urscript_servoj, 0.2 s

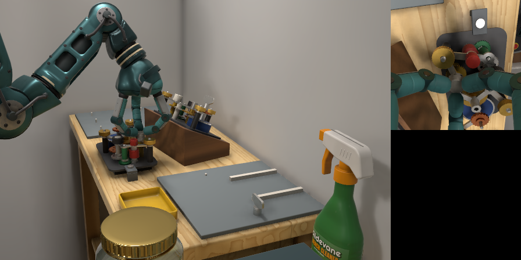R joints -44 4 125 -34 -103 -137, 349 178 69, 0 0 -100, -97 25 0, 14, tips 0 -15 136, 14 8 137, -12 7 136. Torso joints 666. Base. Camera 458 -701 379, 1 95 -32, 100 -1 1
servoj([-0.7723, 0.0628, 2.1903, -0.6006, -1.8029, -2.3931])
rq_move(231)
set_thumb([0.000, -0.015, 0.136])
set_index([0.014, 0.008, 0.137])
set_middle([-0.012, 0.007, 0.136])
set_torso([0.666])
set_base([0.000, 0.000, 0.0000])

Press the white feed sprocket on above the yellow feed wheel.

servoj([-0.7704, 0.0651, 2.1857, -0.5984, -1.8004, -2.3930])
rq_move(226)
set_thumb([0.000, -0.018, 0.136])
set_index([0.016, 0.009, 0.137])
set_middle([-0.013, 0.007, 0.136])
set_base([0.000, 0.000, -0.0004])
